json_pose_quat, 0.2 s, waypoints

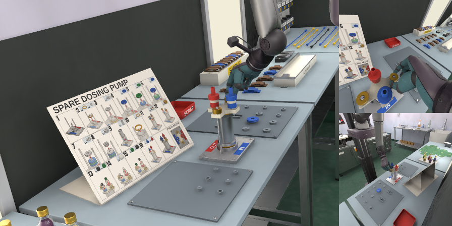R 485 -46 966, 38 28 -88, 59 -80 0, 12, tips 16 28 124, 15 66 125, 6 44 72, -10 40 64, -22 39 58. Base. Camera -13 1119 1369, 50 -80 -32, -86 -49 -13
{"arm": {"position": [0.485, -0.046, 0.966], "rotation": [0.076, -0.922, -0.303, -0.231], "gripper": 0.012, "thumb": [0.016, 0.028, 0.124], "index": [0.015, 0.066, 0.125], "middle": [0.006, 0.044, 0.072], "ring": [-0.010, 0.040, 0.064], "little": [-0.022, 0.039, 0.058]}, "base": [0.000, 0.000, 0.000]}

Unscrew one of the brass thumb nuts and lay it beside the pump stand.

{"arm": {"position": [0.487, -0.048, 0.967], "rotation": [0.143, -0.781, -0.574, -0.201], "gripper": 0.000, "thumb": [0.016, 0.038, 0.121], "index": [0.017, 0.052, 0.121], "middle": [0.007, 0.044, 0.068], "ring": [-0.010, 0.040, 0.061], "little": [-0.021, 0.040, 0.054]}, "base": [-0.001, 0.000, 0.000]}
